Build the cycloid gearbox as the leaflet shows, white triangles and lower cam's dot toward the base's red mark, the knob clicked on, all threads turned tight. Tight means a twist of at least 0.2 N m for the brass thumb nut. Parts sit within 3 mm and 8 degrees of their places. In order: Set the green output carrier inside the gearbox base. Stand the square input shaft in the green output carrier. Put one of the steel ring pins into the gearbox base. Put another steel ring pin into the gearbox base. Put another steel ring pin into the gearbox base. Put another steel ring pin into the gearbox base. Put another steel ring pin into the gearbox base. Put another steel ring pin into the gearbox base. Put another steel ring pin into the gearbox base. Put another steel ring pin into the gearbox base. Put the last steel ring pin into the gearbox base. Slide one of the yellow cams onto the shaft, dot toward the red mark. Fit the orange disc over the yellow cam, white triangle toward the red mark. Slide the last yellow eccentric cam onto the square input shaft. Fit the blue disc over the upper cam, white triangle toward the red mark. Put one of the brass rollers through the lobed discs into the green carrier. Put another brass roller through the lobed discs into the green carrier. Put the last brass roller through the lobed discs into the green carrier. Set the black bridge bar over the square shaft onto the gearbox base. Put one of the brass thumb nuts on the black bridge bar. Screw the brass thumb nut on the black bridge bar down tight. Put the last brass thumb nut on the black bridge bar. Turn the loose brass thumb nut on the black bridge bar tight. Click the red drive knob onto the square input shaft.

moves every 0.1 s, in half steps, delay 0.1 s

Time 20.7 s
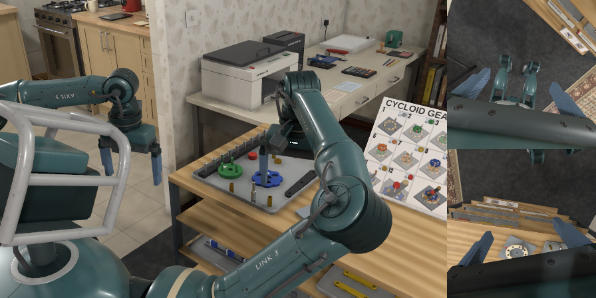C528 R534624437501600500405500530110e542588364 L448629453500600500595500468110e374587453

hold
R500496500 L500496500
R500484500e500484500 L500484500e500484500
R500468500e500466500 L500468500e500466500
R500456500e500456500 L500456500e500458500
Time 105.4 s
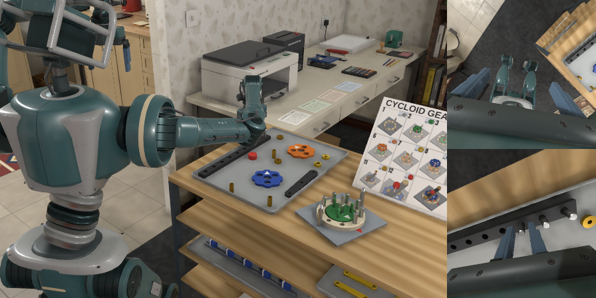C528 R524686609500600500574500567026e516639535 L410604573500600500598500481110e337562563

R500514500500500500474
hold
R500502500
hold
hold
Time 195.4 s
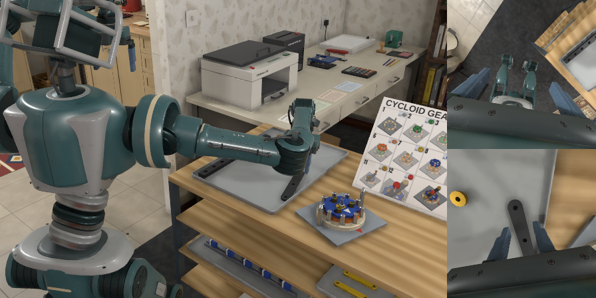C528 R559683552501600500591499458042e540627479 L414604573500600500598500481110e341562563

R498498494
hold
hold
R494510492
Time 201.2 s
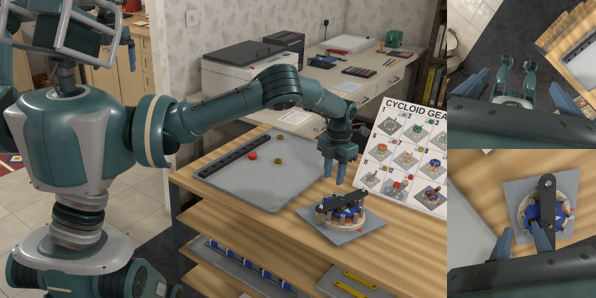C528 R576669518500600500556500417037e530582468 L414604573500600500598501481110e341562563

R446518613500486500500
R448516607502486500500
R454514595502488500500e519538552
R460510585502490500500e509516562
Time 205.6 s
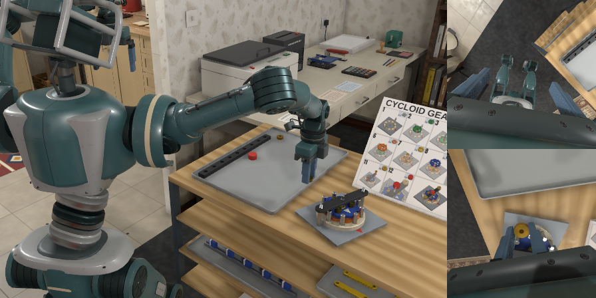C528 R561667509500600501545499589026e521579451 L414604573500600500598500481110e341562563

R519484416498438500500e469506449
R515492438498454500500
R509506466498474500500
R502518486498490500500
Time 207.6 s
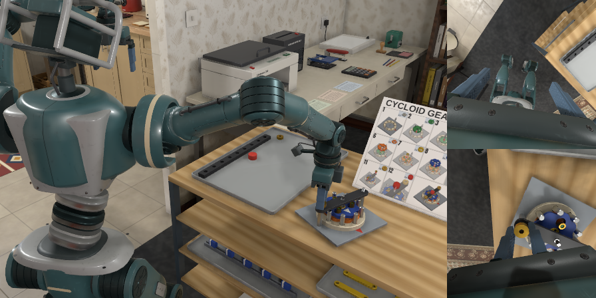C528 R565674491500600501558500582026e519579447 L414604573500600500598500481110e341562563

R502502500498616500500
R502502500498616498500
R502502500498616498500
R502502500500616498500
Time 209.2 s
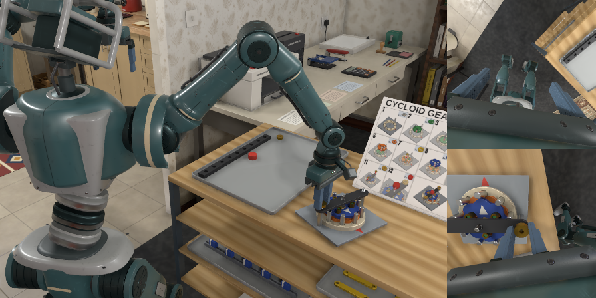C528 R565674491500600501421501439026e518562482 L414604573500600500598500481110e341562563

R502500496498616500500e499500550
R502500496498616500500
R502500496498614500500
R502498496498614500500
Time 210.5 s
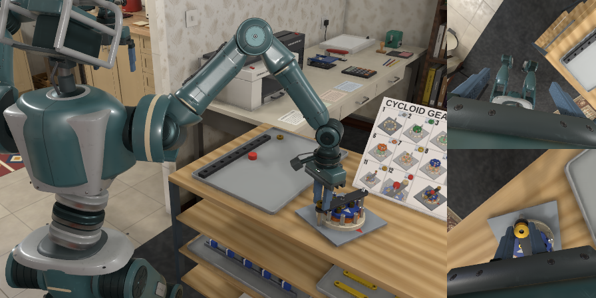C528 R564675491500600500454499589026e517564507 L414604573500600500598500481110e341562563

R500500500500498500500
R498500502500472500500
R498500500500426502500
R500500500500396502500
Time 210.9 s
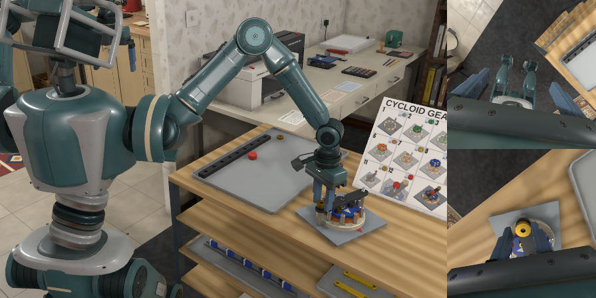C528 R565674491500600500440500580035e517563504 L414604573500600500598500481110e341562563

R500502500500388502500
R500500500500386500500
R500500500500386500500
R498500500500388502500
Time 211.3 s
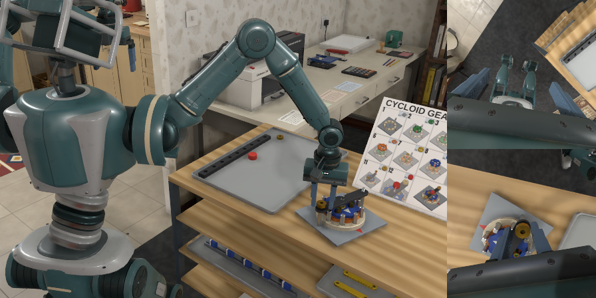C528 R565675491500600500401500516035e518562495 L414604573500600500598500481110e341562563

R500502502500388502500
R500502502500386500500
R500500500500386500500
R500500500500388502500
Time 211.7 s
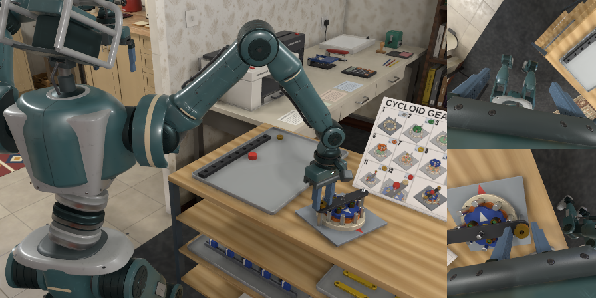C528 R565675491500600500424500435035e518562483 L414604573500600500598500481110e341562563

R500500500500388502500
R500500500500386500500
R498502500500386500500
R500500500500386500500
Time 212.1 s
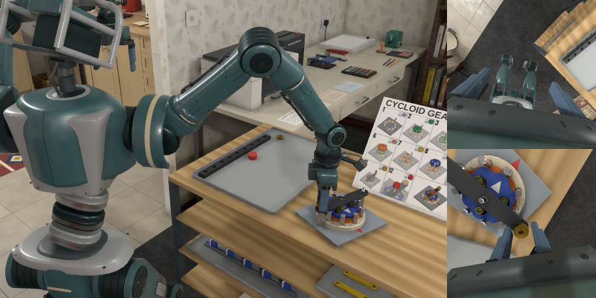C528 R565674491500600500513500401035e519565469 L414604573500600500598500481110e341562563

R500500500500386502500
R498500500500386502500
R500500500500388500500
R500500500500386500500
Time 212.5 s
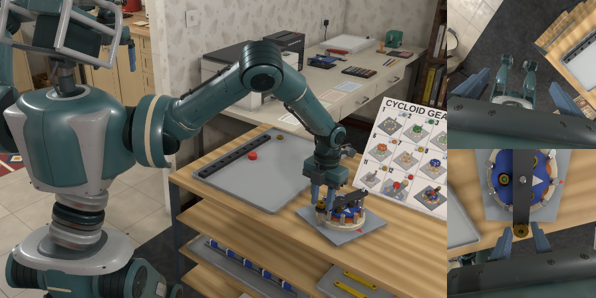C528 R565674491500600500578500438035e519569461 L414604573500600500598500481110e341562563

R500502500500386502500
R500502500500388502500
R500500502500386502500
R500500502500386502500
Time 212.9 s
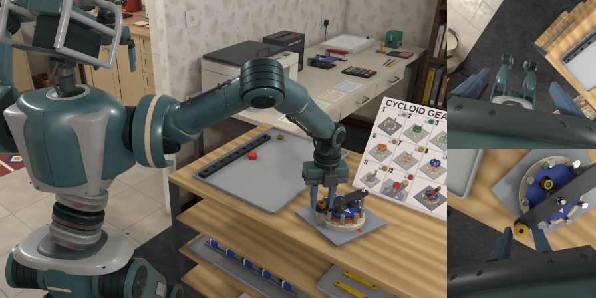C528 R565674491500600500595500531035e519576451 L414604573500600500598500481110e341562563

R500500500502386502500
R500500500502400500500
R500500500500422500500
R500500500498452500465
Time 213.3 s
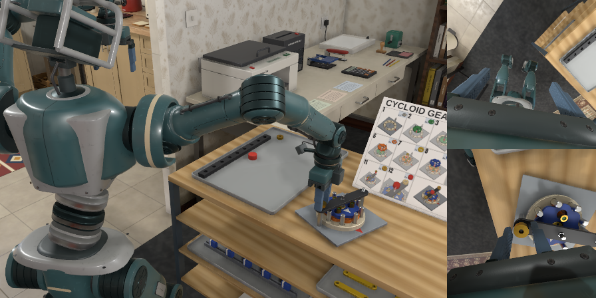C528 R565674491500600500544500590035e519581446 L414604573500600500598500481110e341562563

R500500500500480500500
hold
hold
hold
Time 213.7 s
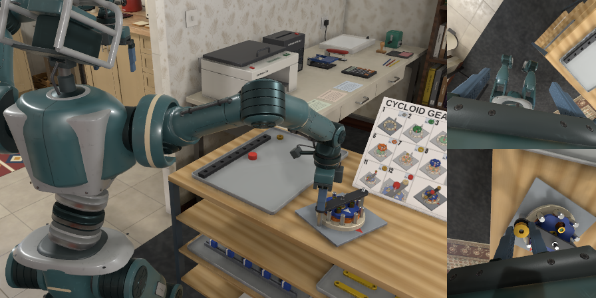C528 R565674491500600500530500596026e519581446 L414604573500600500598500481110e341562563

hold
R500500500500526500500
R500500500500570500500
R500500500500600500500
R500500500500610500500
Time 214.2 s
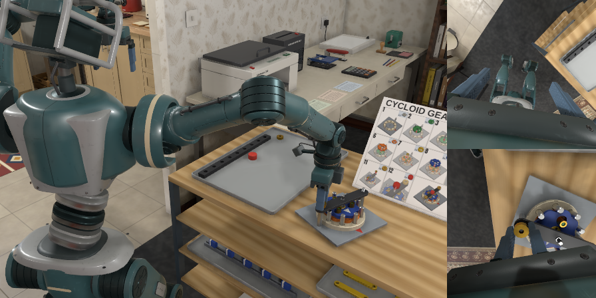C528 R565674491500600500553500585026e519580447 L414604573500600500598500481110e341562563

R500500500500610500500
R500500500498608498500e500478524
R500500500498610498500
R500500500500610500500
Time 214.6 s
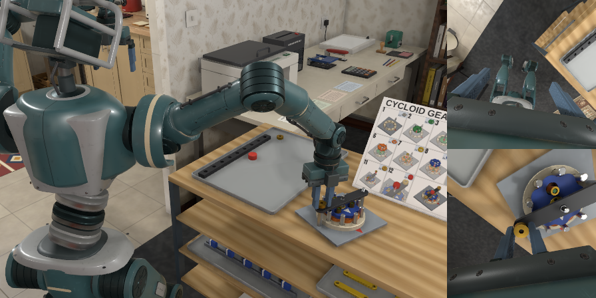C528 R565675491500600500598500518026e519575452 L414604573500600500598500481110e341562563

R500500500500610500500
R500500500500610498500
R500500500498610498500
R502500500498610500500
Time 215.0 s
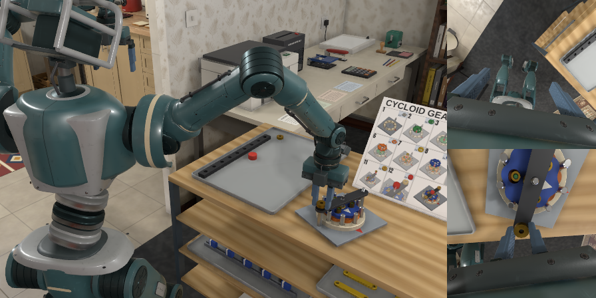C528 R565675491500600501571501430026e519568462 L414604573500600500598501481110e341562563

R502500500498610498500
R502500500498608498500
R502500498498608498500
R502498498498610498500
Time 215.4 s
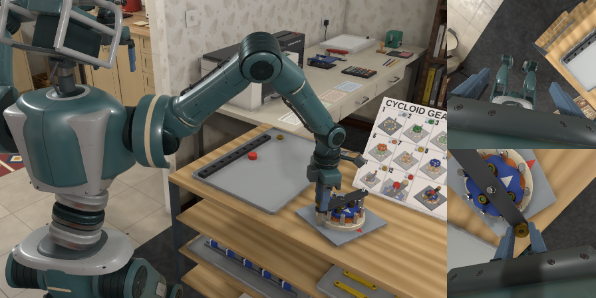C528 R565675491500600500505500400026e519565470 L414604573500600500598500481110e341562563

R502498498498610500500
R502498498498610500500
R502498498498610498500
R502498498498608498500
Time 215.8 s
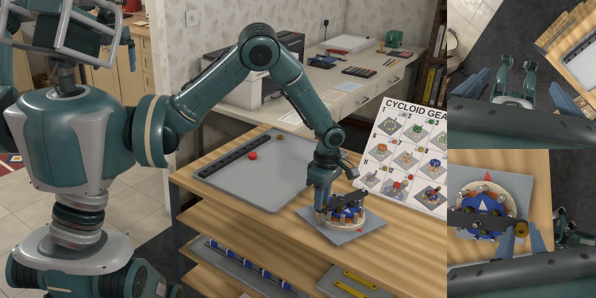C528 R564675491500600501421500438026e518562484 L414604573500600500598500481110e341562563

R502498498498608500500
R502498498498610500500
R502498498498610498500
R502498498498610498500
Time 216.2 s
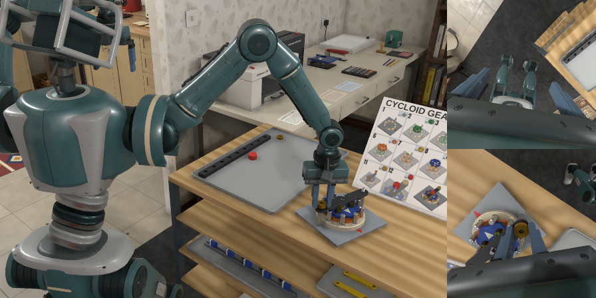C528 R565675491500600500402499518026e518562495 L414604573500600500598500481110e341562563

R500498498498608498500
R500496498500608498500
R500496498500584500500
R500496498498540500500
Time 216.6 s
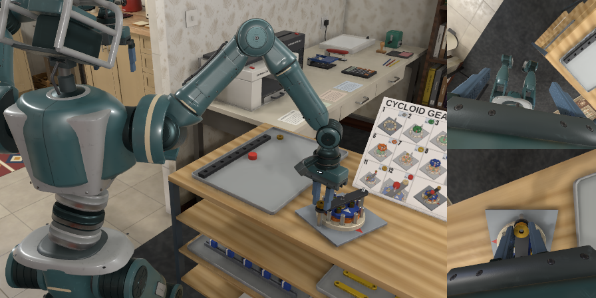C528 R565675491500600501439500579026e517563504 L414604573500600500598501481110e341562563

hold
hold
R500496498500498500510
R500496498500498500509
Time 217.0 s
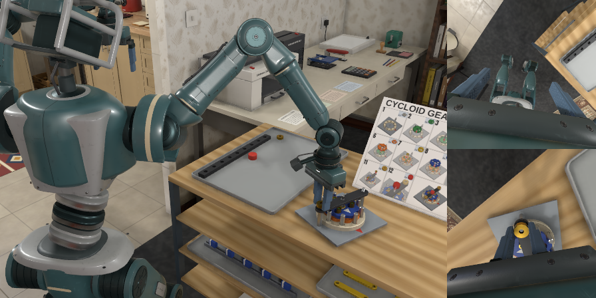C528 R565675491500600500454500589026e517564507 L414604573500600500598501481110e341562563

hold
R500502500
R500502500500492500500
R500500500500452500500
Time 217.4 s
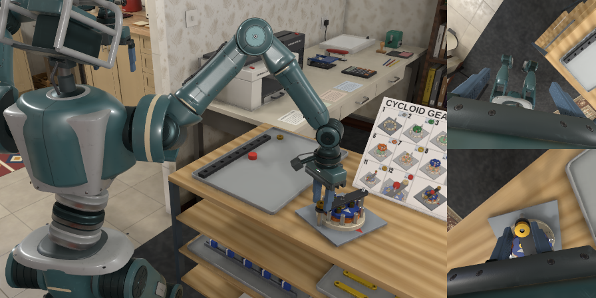C528 R565675491500600500453500588035e517564506 L414604573500600500598500481110e341562563

R498500500500408500500
R498502500500390502500
R500500500500388502500
R500500500500386500500
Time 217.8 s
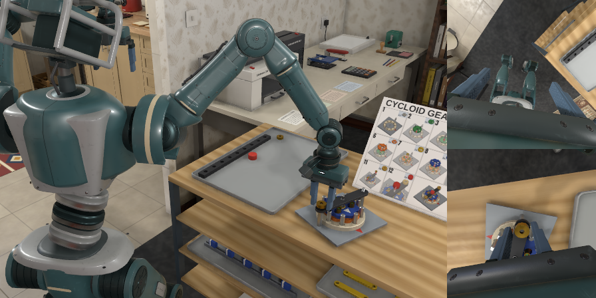C528 R565675491500600500408500538035e518562496 L414604573500600500598500481110e341562563

R500500500500386500500
R500500502500386500500
R500500502500386500500
R500500500500388500500
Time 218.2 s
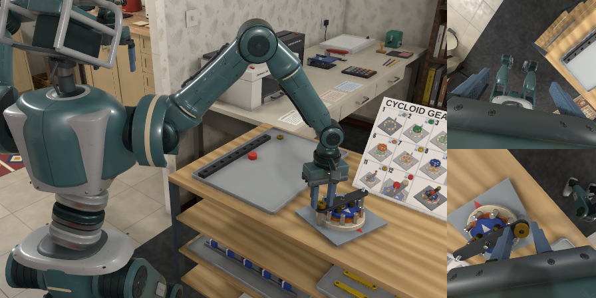C528 R565675491500600500407500463035e518561487 L414604573500600500598500481110e341562563

R500500498500388502500
R500502500500386502500
R500502500500386500500
R500500500500386500500
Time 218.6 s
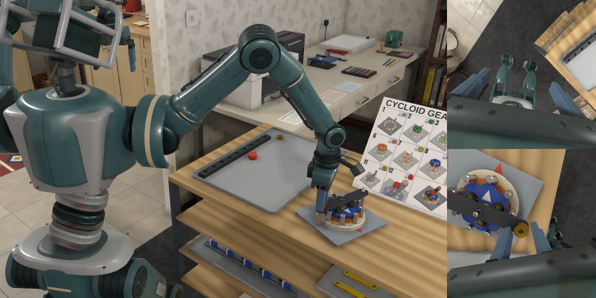C528 R565675491500600500481500402035e519564473 L414604573500600500598500481110e341562563

R500500500500386500500
R500500500500388500500
R498500500500388502500
R500500500500386502500
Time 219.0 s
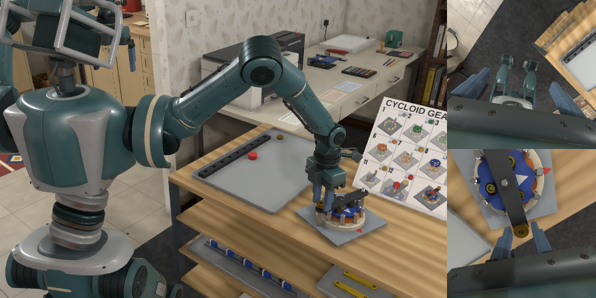C528 R565675491500600500563500422035e519568462 L414604573500600500598500481110e341562563

R500500500500386500500
R500500500500386500500
R500500500500388502500
R500500500500388502500
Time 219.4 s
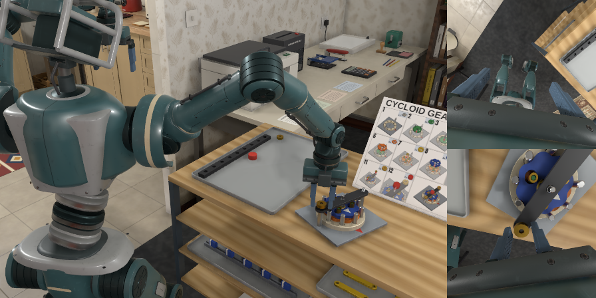C528 R565674491500600500600500499035e519574453 L414604573500600500598500481110e341562563

R500500500500386500500
R500500500502386502500
R500500500500390502500
R500500500500410500500
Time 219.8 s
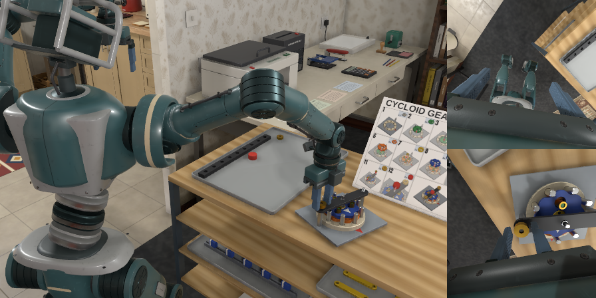C528 R565674491500600500573500569035e519579448 L414604573500600500598500481110e341562563

R500500500500436500465
R500500500500466500500
hold
hold
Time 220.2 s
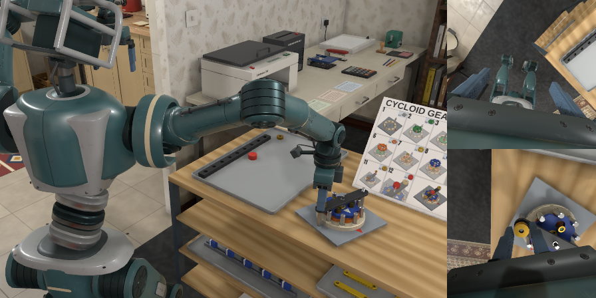C528 R565674491500600500530500596027e519582445 L414604573500600500598500481110e341562563

R500500500500508500500
R500500500500548500500
R500500500500590500500
R500500500500606500500e500482516
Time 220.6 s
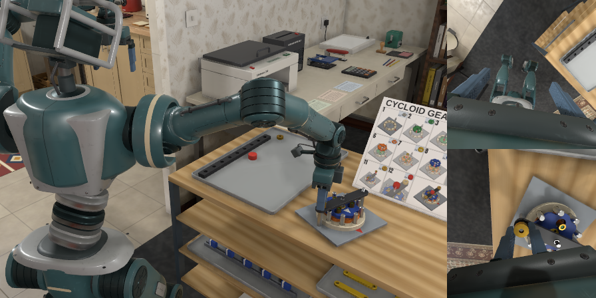C528 R565674491500600500553500585026e519579448 L414604573500600500598500481110e341562563

R500500500500610500500
R500500500500610500500
R500500500498608498500
R500500500498610498500
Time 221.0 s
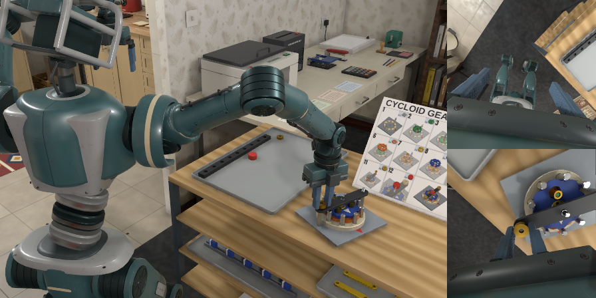C528 R565674491500600500598500518026e519574453 L414604573500600500598500481110e341562563

R500500500500612500500
R500500500500610498500
R500500500498610498500
R502500500500610500500
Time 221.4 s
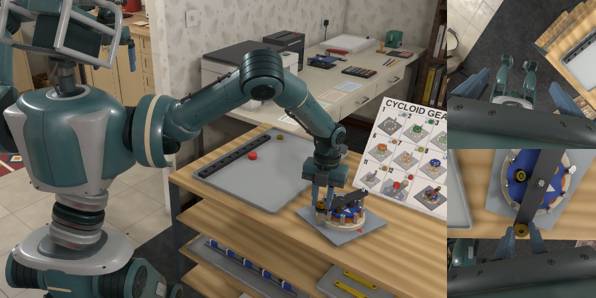C528 R565675491500600500584500446026e519570459 L414604573500600500598501481110e341562563

R502500500500608498500
R502500500498608498500
R502500500498610500500
R502500498498610500500
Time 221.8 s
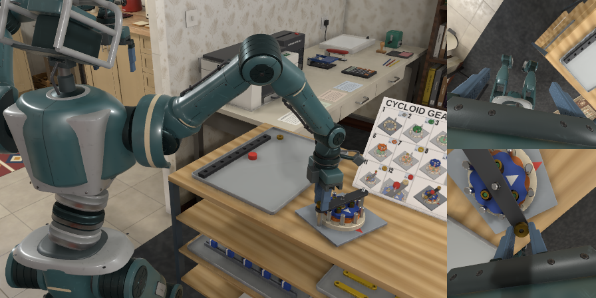C528 R564675491500600501505501400026e519564471 L414604573500600500598500481110e341562563

R502500498498610498500
R502498498498608498500
R502498498498610500500
R502498498498610500500
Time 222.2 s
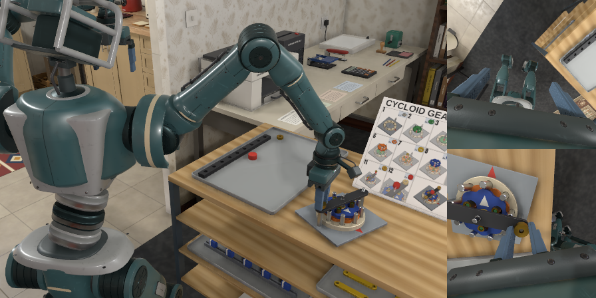C528 R564675491500600501437501423026e518562479 L414604573500600500598500481110e341562563

R502498498498608500500
R502498498498608500500
R502498498498608500500
R502498498498608500500
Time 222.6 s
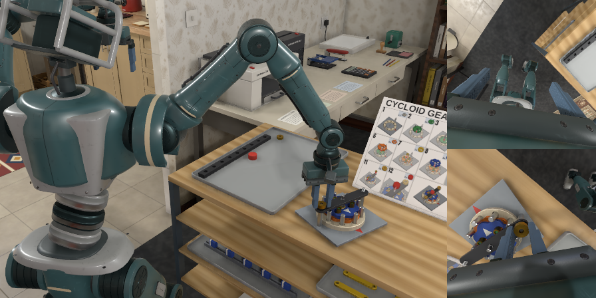C528 R565675491500600501400500507026e518562493 L414604573500600500598500481110e341562563

R500498498498610498500
R500498498498610498500
R500498498498602500500
R500498498500562500500
